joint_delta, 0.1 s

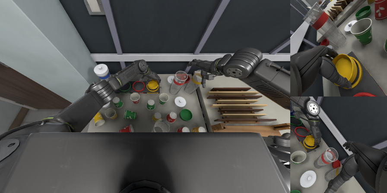R joints 29 76 -30 135 59 -68 37, 432 -260 248, 0 0 -100, 96 29 0, 81, tips 13 -31 89, 18 110 90, 3 111 91, -11 111 88, -26 104 71. L joints 52 1 -62 45 77 -59 -62, 546 -63 21, -1 2 -100, -4 100 2, 79, tips 13 7 104, 18 -84 105, 4 -85 105, -11 -81 102, -23 -80 90. Torso joints 808. Base. Head 0 63. Camera 117 -3 645, 45 0 -89, 0 -100 0

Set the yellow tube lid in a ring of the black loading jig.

R500500500499500501499500t500500500i500500500m500500499r500500500l500501499 L495500501495497510495485t500482502i500508502m500507501r500504500l500500501 B500500500 E500499
